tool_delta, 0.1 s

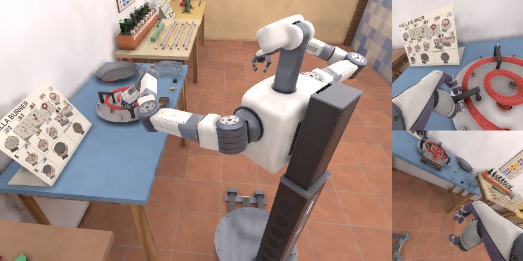R 349 600 1279, 0 100 0, -88 0 48, 34, tips 15 22 124, 24 71 125, 6 71 125, -10 40 66, -22 40 60. L -357 725 1121, -15 94 29, 89 0 46, 25, tips 15 -27 124, 24 -67 126, 7 -67 126, -10 -40 62, -22 -40 56. Base. Camera 819, 0 63 78, 100 1 0

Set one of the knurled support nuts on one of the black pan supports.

R500500500500500500499t500500500i500501500m500501500l500500500 L500500500500500500499t500500500i500500500m500500500r500500502l500500503 B500500500
